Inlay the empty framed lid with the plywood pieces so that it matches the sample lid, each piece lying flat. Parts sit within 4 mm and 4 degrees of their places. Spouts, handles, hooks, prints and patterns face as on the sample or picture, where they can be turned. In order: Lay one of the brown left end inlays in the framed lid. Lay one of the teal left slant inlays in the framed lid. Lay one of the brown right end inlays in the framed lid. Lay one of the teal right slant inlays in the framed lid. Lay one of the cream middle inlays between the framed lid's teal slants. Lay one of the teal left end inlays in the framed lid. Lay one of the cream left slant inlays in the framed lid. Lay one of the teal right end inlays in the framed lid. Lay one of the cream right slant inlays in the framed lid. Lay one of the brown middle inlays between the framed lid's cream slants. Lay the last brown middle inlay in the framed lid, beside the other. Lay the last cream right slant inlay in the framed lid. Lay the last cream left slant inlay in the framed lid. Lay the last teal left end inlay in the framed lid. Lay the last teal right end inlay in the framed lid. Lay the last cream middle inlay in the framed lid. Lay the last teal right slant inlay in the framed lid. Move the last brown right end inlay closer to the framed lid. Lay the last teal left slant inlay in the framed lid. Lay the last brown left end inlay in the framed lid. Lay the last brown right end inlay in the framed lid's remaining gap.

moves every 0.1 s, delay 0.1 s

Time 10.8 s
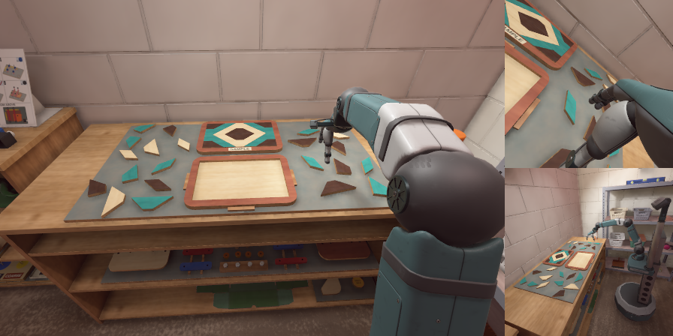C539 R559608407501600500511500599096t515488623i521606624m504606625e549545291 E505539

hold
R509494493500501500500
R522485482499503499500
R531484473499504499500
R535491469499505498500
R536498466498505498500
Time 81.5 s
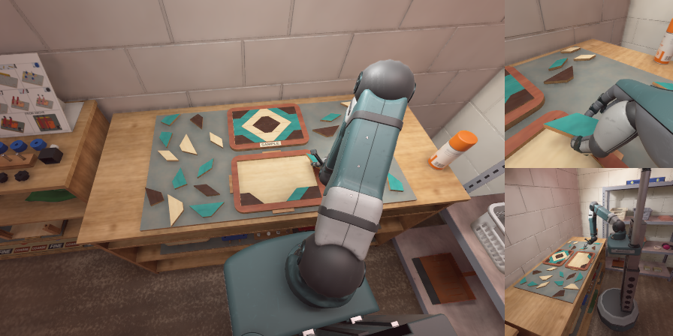C557 R565702384465580549587509548021t515522624i515572625m506545565e559572339 E487557

R451500474498492503500t500509498i500492498m500500499
R451501474498491503500i501491498m500500498
R452503473498491503500
R452504474498490504500m500500498
R450505478498489503500t501510498i501490498
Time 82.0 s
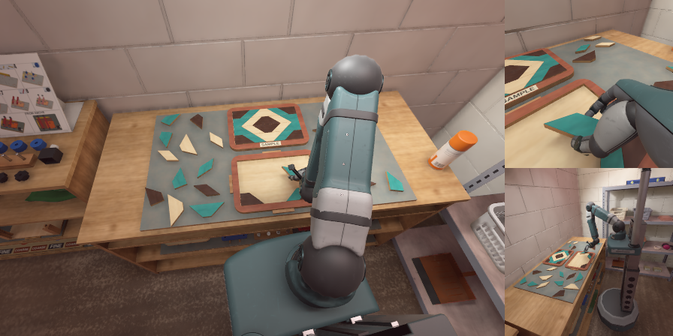C557 R537703367453579539577516561020t515523624i515572625m506545564e542573344 E487557

R449507482498488503500
R450510482498487503500
R455513480497488502500
R472516480498492502500
R489517483
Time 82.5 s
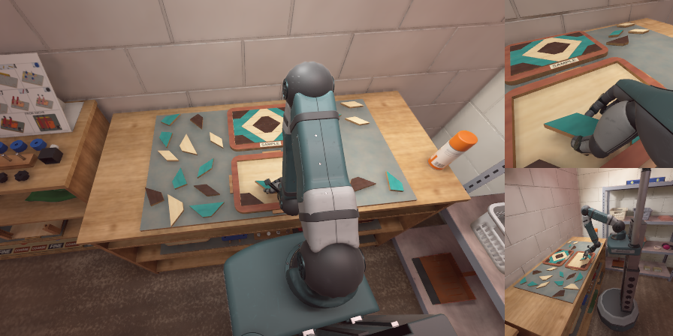C557 R514708357443578526563521575020t515523624i515572625m506545563e525578346 E487557

R497511491t501509499i501491499
R499503497t501506499i501495499
Rt501504499m500500501
Rt500504499i500496499m500500503
R500501501
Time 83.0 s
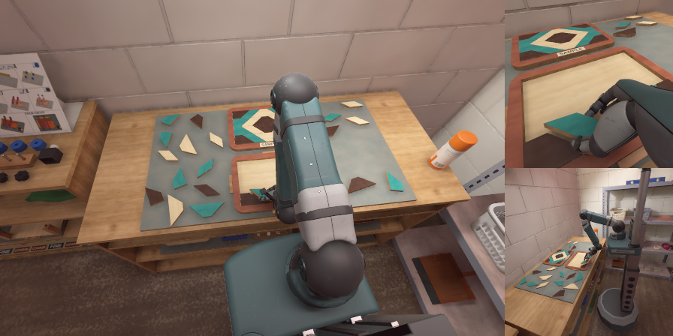C557 R511712352441577524561522576021t515522624i515572625m506545563e521585349 E487557

R500505501
R501508500t500505499i501495500m500500501
R501508500
R500507500
R500504500
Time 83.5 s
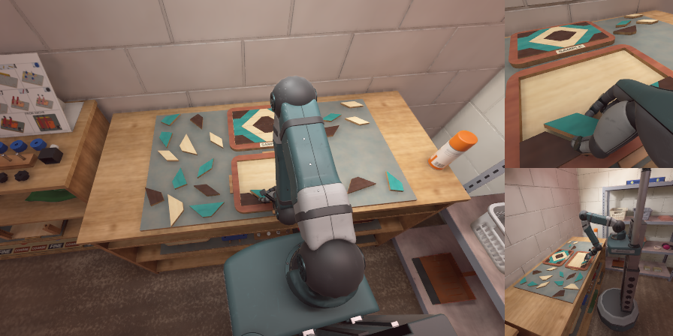C557 R511715352441577524561522576021t515523624i515573626m506545566e521588350 E487557

hold
hold
Rt500503500i500497500
Rt499500500i500499500
Rt500498500i500502500
Rt500495500i500504500
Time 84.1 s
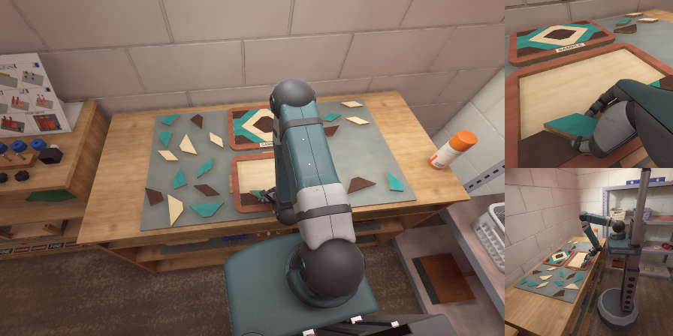C557 R511716352441577524561523576021t515522624i515573626m506545566e521590350 E487557

Rt500495500i500505500
hold
Rm500500501
Ri500503500
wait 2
R499500499i500502499
R498500497501500501500
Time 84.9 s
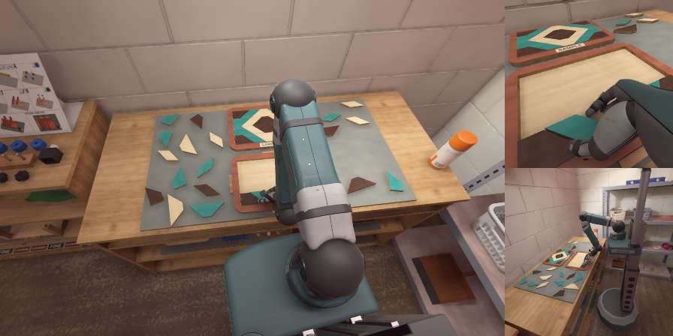C557 R511716352441577524561522576029t515517624i515578626m506545567e521590350 E487557

R498501496502501502500
R497501496i500499500m500499503
R498500496501500501500m500499504
R500500497i500498501
R501500498
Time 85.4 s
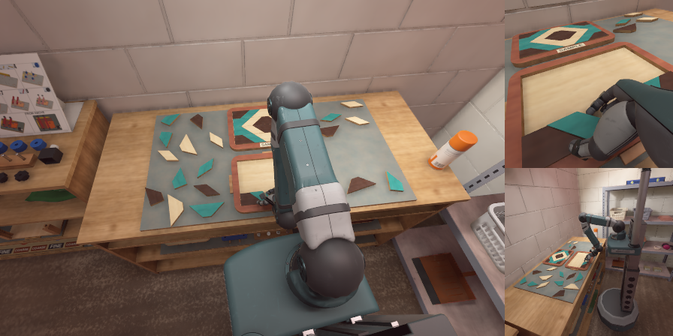C557 R510716350440575526561522576030t515517624i515579625m506544569e520592350 E487557

Ri500499500
hold
hold
R501500501500501501500t500491500i499509500m500500501
R502497503i499510500m500500502
R501489504t500492500i499511500m500500503
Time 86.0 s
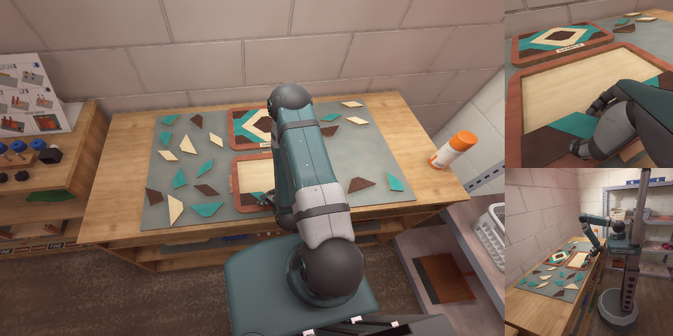C557 R511716350440575527561522576031t515515624i515579625m506544571e520593351 E487557

R499481505500499499500i500504500
R491479510501495497500i500499500
R484483514502490495500
R480489510502487493500
R478492503502485492500
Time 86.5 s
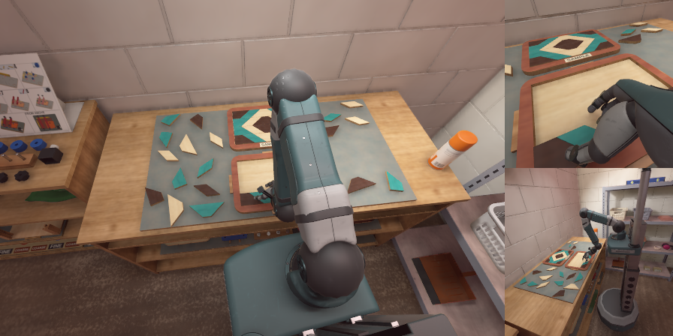C557 R506707355441578522554518582043t515507624i515587626m506544574e517579345 E487557

R478494499503484492500
R479495497504483492500
R479496496504484492500
R480496495504484492500
R480496493505484492500
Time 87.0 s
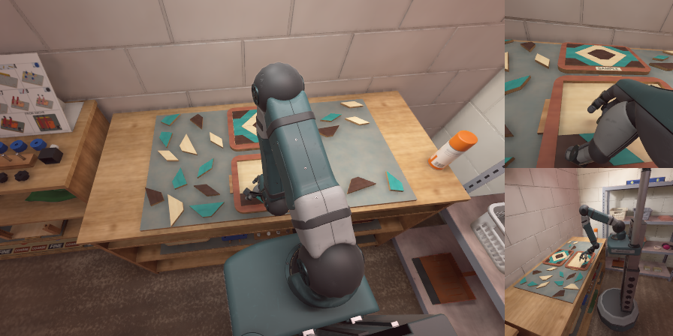C557 R496705354450586511529505596043t515507624i515587626m506544574e508574340 E487557

R480497493505484492500
R480497493505484491500
R481497492505484492500
R482498491505484492500
R482498492505484492500
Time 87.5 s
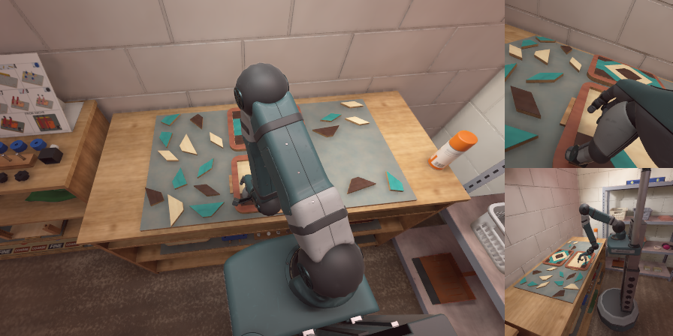C557 R487703350460592506502494600043t515507624i515587626m506544574e502572336 E487557

R480498494505484492500
R479499495506484493500
R479499496506484493500
R479499497506484492500
R478499497506485493500
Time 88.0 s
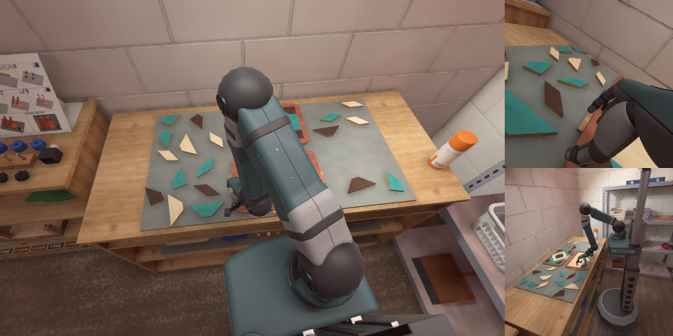C557 R477703347473596506471486595043t515507624i515587626m506544574e495570331 E487557

R478499496507485493500
R478499496507484493500
R478499496507484493500
R479500496507485493500
R479500496508485493500
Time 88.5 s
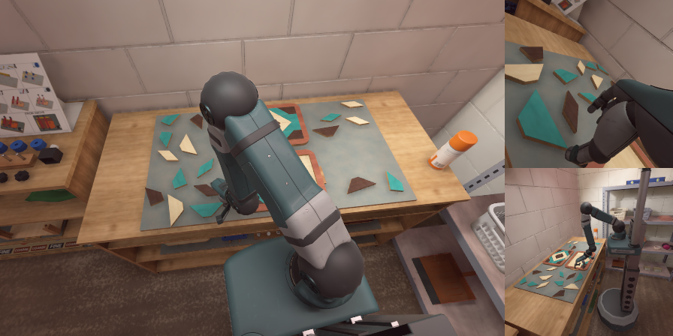C557 R466703346485598513442481579043t515507624i515587626m506544574e488569325 E487557

R478500496508485493500
R478501495508485493500
R478501495508485493500
R478501495509485494500
R478501495509485494500
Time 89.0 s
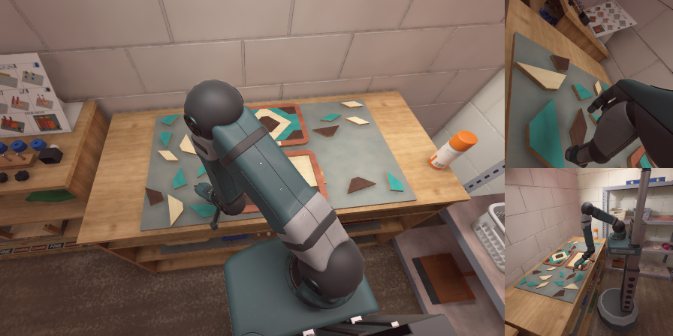C557 R455703344493597524420480556043t515507624i515587626m506544574e482569320 E487557

R478502495509485494500
R479502495509485494500
R479502495509486494500
R478503495510486494500
R478503495510485494500
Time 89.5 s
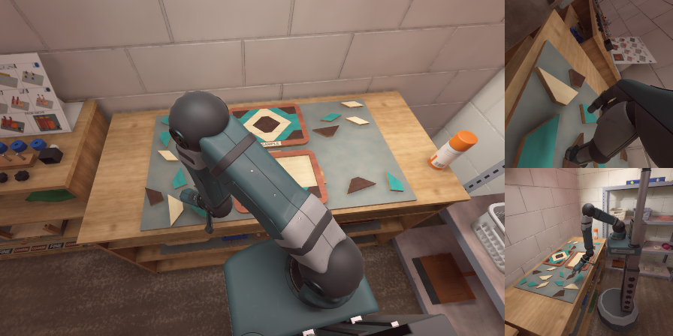C557 R442704343496591541405484525043t515507624i515587626m506544574e475571314 E487557

R478503495510486494500
R479504495510486495500
R479505495511486495500
R478505495511486495500
R478507495511486494500
